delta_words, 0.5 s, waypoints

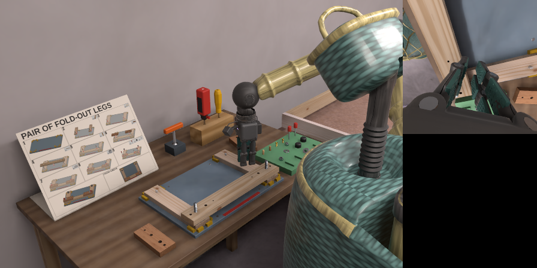R 112 763 1282, 0 100 0, -20 0 98, 19. Camera 862, -2 46 89, 100 5 0

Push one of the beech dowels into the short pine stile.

R right 94 down 21 away 146 cw 28 open 1
